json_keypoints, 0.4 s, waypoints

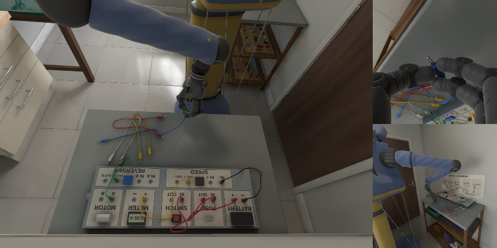R 490 -327 71, 29 -25 -92, 88 45 16, 0, tips 0 -11 159, 15 11 161, -15 7 156. Base. Camera 961 -482 793, -49 17 -86, 21 97 8
{"arm": {"points": [454.9, -296.5, 182.1, 481.0, -331.0, 69.7, 498.6, -322.1, 72.8], "thumb": [0.0, -10.7, 158.6], "index": [15.2, 10.9, 160.7], "middle": [-15.2, 6.6, 156.3]}, "base": [0.0, 0.0, 0.000]}

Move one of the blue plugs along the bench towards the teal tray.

{"arm": {"points": [458.1, -275.3, 130.0, 484.2, -309.2, 17.5, 501.8, -300.3, 20.6], "thumb": [0.0, -2.8, 153.7], "index": [15.2, -1.9, 153.2], "middle": [-15.2, 7.6, 157.3]}}
